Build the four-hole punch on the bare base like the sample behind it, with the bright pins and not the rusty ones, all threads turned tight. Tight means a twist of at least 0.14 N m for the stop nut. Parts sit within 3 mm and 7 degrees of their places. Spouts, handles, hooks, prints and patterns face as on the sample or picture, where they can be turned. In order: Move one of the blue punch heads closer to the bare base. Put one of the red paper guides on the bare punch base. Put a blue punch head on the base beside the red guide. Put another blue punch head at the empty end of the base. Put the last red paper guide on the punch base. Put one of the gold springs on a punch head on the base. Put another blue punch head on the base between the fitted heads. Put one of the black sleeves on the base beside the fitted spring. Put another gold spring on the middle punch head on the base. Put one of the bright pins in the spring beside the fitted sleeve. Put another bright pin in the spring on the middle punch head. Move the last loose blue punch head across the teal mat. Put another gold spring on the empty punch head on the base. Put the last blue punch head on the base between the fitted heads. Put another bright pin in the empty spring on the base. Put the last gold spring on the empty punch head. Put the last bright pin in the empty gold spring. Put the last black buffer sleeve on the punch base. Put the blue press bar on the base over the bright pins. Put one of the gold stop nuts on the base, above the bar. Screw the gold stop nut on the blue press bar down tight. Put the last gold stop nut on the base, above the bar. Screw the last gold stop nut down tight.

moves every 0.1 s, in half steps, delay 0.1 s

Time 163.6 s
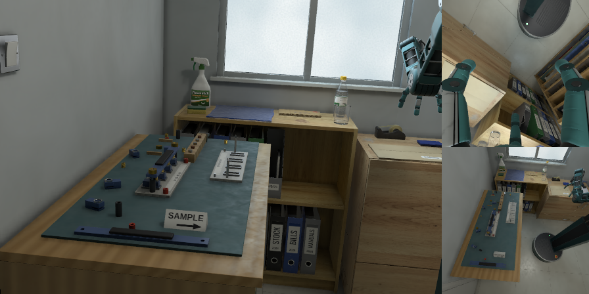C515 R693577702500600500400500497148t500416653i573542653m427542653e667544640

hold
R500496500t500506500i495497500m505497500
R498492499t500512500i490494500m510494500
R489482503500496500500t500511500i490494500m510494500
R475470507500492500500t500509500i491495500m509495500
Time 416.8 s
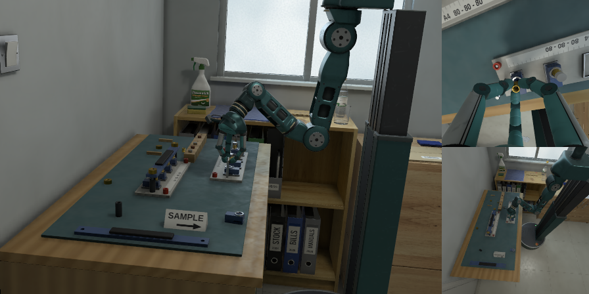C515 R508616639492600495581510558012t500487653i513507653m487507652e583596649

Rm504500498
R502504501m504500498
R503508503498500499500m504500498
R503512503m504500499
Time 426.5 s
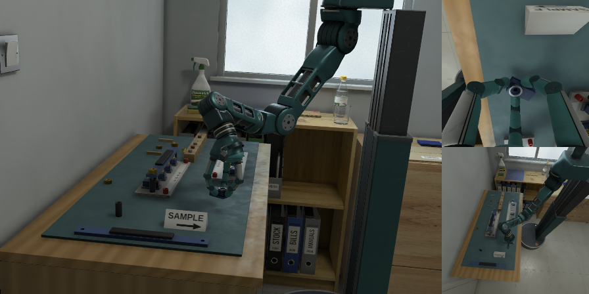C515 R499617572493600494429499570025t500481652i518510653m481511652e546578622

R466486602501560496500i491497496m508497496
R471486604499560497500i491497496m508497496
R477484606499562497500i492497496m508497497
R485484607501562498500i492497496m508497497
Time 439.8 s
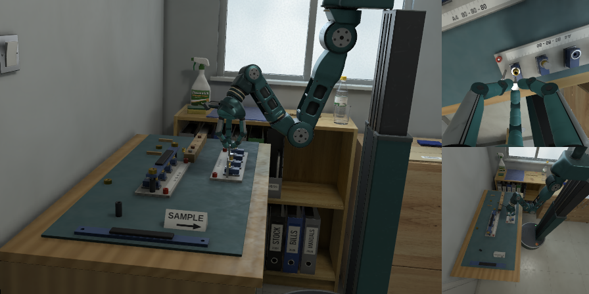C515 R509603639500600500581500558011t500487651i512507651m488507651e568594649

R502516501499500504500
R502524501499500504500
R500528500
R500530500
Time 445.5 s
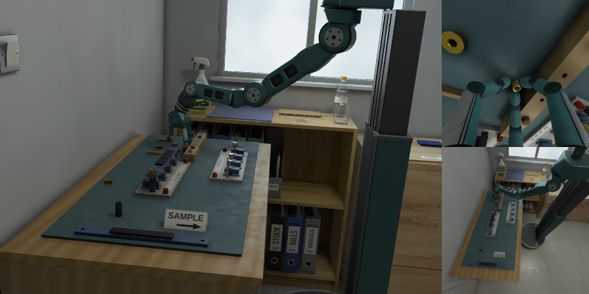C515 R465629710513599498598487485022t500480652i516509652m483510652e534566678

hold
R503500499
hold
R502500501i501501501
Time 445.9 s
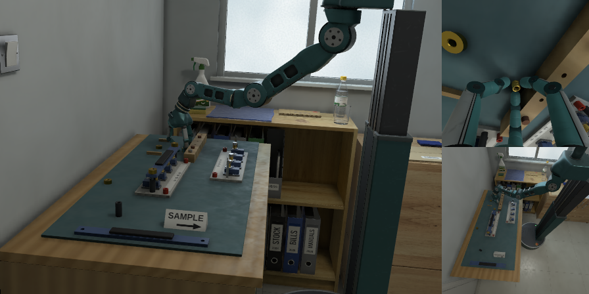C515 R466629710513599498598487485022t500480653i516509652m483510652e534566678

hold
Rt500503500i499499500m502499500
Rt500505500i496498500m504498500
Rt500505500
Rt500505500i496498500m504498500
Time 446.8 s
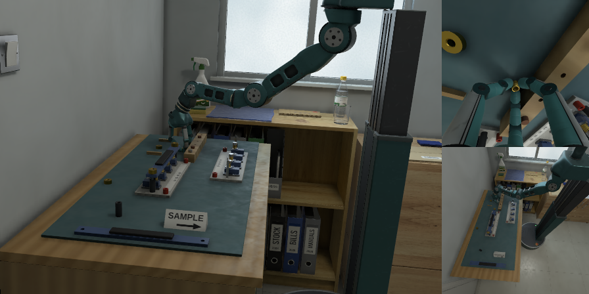C515 R466629710513599498598487485013t500486653i512507653m487507652e534566678

Ri496498498m504498498
R500494500
R501488498
R501474498
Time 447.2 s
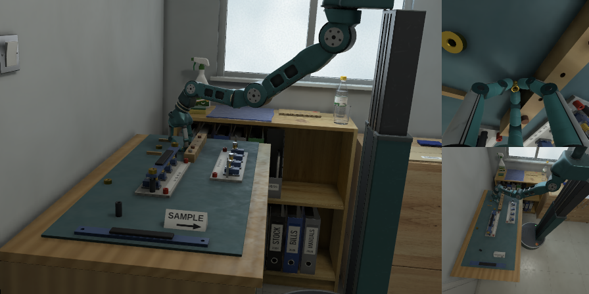C515 R466628710513599498598487485012t500486652i512507652m487507652e534567678

R503460499
R513448492500498500500
R529444482500494500500
R553452466499490502500
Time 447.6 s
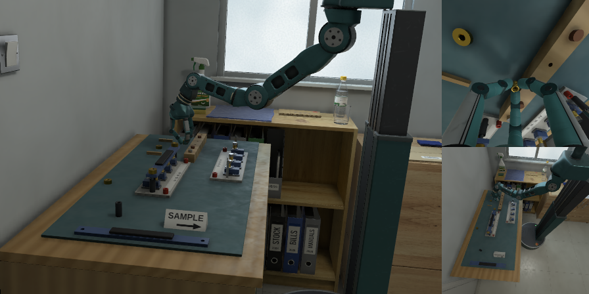C515 R469618708513599499598487487012t500486652i512507652m487507652e537570677

R572460451499486502500
R588472442499482502500
R593478439499480502500
R595488438497480501500
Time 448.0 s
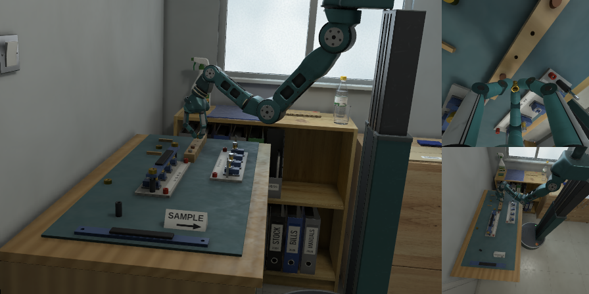C515 R486611696510600501600490499012t500486652i512507652m487507652e550583670

R595498438497480501500
R593508439499480502500
R589514442499480502500
R574522452498484499500
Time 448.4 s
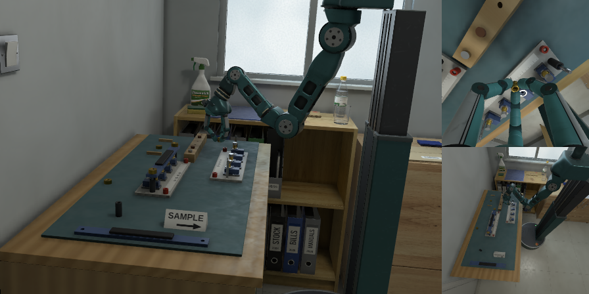C515 R505612683507600502599493513012t500486652i512507652m487507652e567592661

R555526465498488499500
R532522479500492500500
R513514492
hold
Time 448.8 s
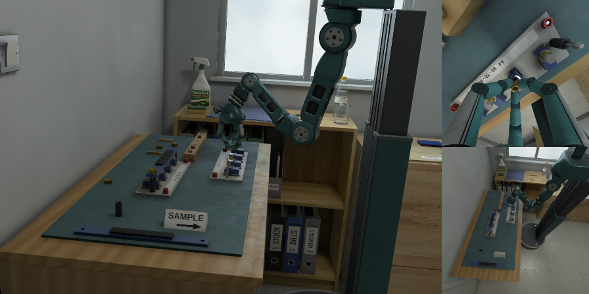C515 R513616678506600502598493519012t500486652i512507652m487507652e576595657

R500504500499500497500
hold
hold
hold
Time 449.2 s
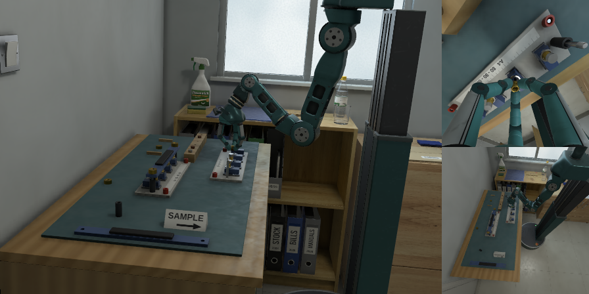C515 R514616678507600502598492519012t500486652i512507652m487507652e575595657

R502504501
R502508501499500502500m502498499
R502512501
R502514501
R502514501
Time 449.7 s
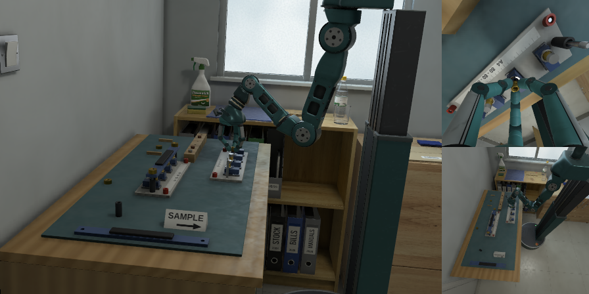C515 R514618678507600501598493519012t500486652i512507652m487507652e577595656

R500512500m503497499
hold
R500502500
hold
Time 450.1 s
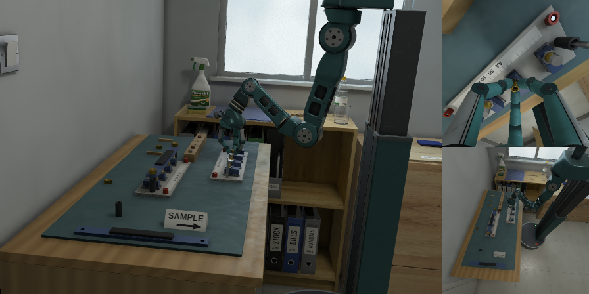C515 R514620678506600502598493520012t500486652i512507652m487507652e578596656

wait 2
Rt500502499i499499499m501499499
R500498500t500501500i499500500m501500500
Rt500499500i501500500m499501500
R500496500t500498500i501501500m498501500
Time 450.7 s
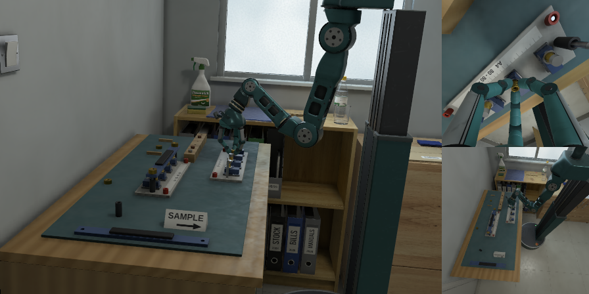C515 R514620678506600502598493520013t500485653i513507652m487508653e578595656

R500494500t500497500i502501500m498501500
R498488499t500497500i503502500m497502500
R494472500t500497500i503502500
R485460502500498500500
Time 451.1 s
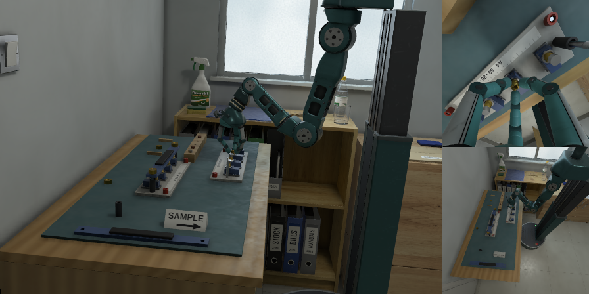C515 R514618678507600501598493519019t500482653i515509652m484509653e576595657

R461456504499496502500
R437462507499496504500
R413476510499494504500
R400490511499494504500
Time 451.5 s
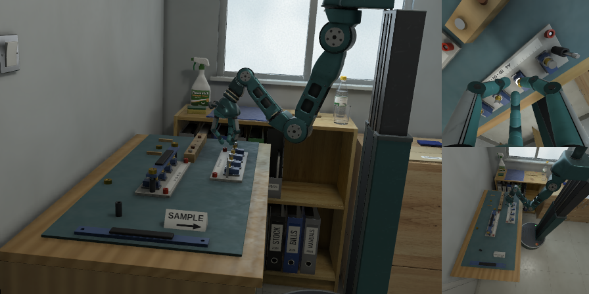C515 R504609680505600501597495522022t500481653i517510652m483510653e563591662

R394502511498494506500
R396512509498494506500
R413520508500496506500
R431522508500498506500
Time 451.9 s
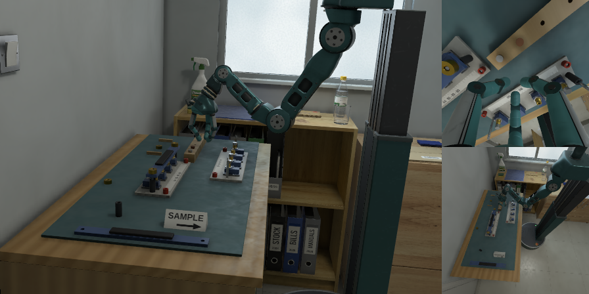C515 R482611682502600500596498527022t500481653i517510652m483510653e550584665

R458518506
R480512502
hold
R500502500
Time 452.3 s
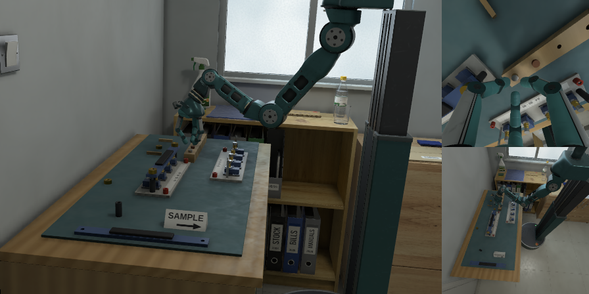C515 R474614683500600500596500527022t500481653i517510652m483510653e547582666

hold
hold
R502510501499498502500
R503522499
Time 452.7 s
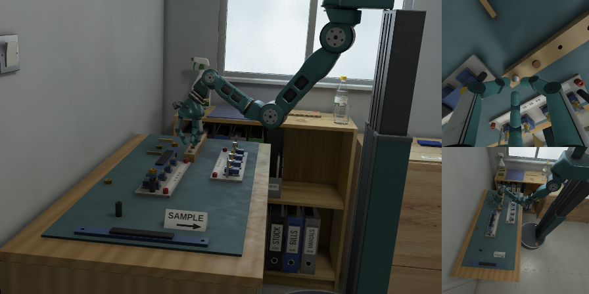C515 R474614683500600500596500527022t500481653i517510652m483510653e548582666

R503532499
R503534499
R502526501
R500514500
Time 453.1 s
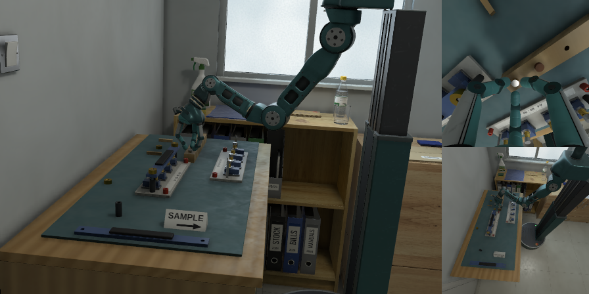C515 R474621682499600500596501528022t500481653i517510652m483510653e550584665

R500506500
hold
Ri501501500
Rt500499500
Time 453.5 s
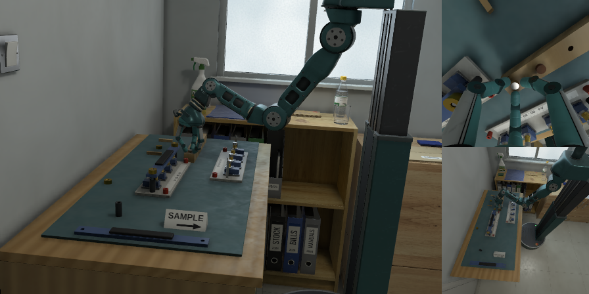C515 R474622683499600500596501528023t500480652i517510652m483510652e550584665

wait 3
R498502499
R496502499m499501501
hold
Ri501500501
hold
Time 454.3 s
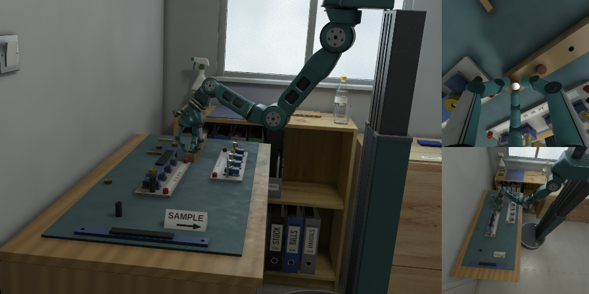C515 R474621682499600500596501528023t500480653i517510653m483510653e550584665

hold
Rt500505500i496498500m504498500
Ri496497500
Rt500501500i499499500m501499500
Rt500504498i494497497m506497497
Rt500508496i490494495m510494495
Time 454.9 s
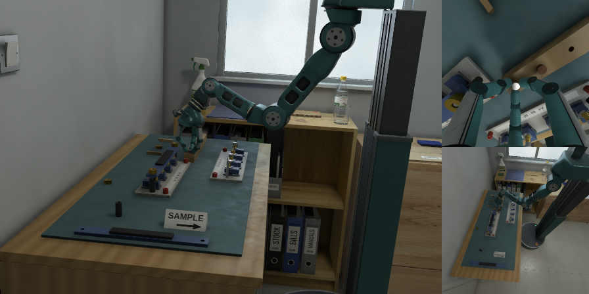C515 R474622682499600500596501528015t500484652i514508652m487508652e550584665

R500502500t500511495i486492493m514492493
R500498500
R500496500
R500486500
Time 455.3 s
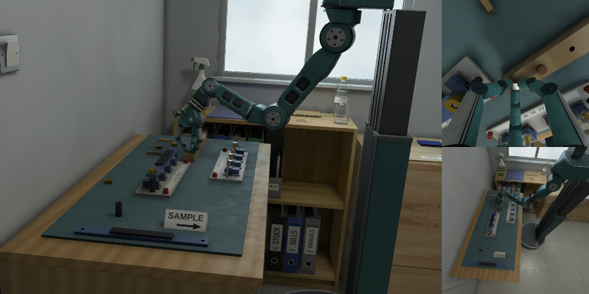C515 R474621682499600500596501528011t500486651i512507651m489507651e550584665

R500474500
R500462500
R500454500
R506450500
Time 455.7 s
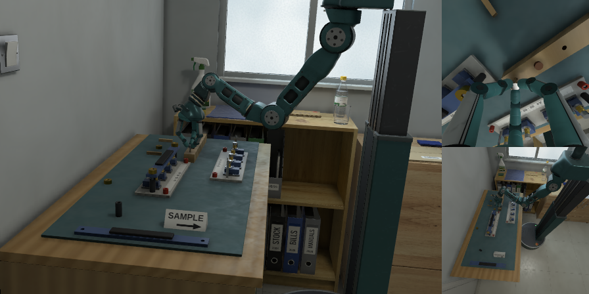C515 R474615682499600500596501528011t500486651i512507651m489507651e549583665

R515450500
R532454498
R558458495501502498500
R582466492501506498500
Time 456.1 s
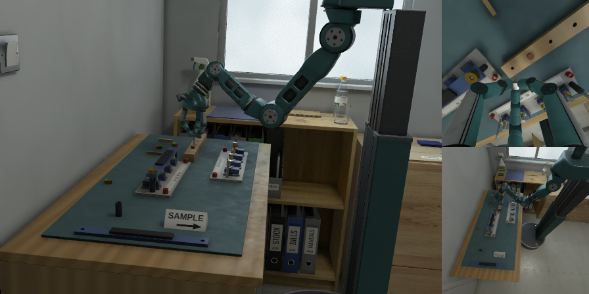C515 R481604682499600500596501527011t500486651i512507651m489507651e549583666

R597472491500506500500
R604482489498506499500
R604492489499506497500
R593504490499506497500
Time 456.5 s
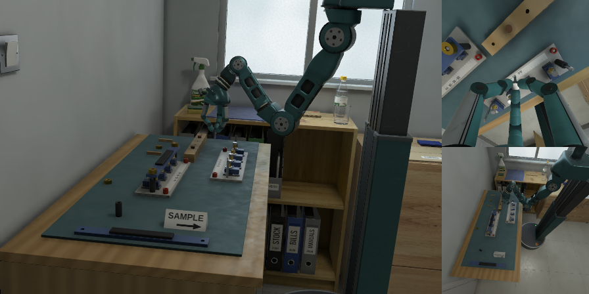C515 R502600680498600500597501523011t500486651i512507651m489507651e562590664

R574514492501506498500
R548518494501504498500
R524516497
R508510500
